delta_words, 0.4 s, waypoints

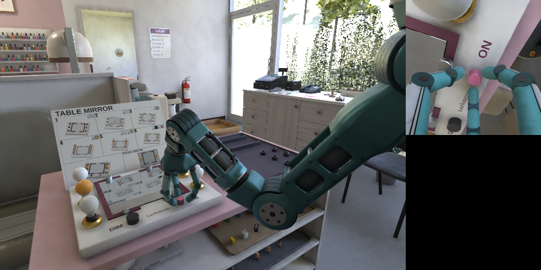R -74 374 584, 0 100 0, 37 0 -93, 33, tips 0 -24 153, 21 12 152, -22 12 153. Base. Camera 427, -1 30 95, 100 2 0

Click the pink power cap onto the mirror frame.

R up 14 close 1t500500500i500500500m500500500 B500500500
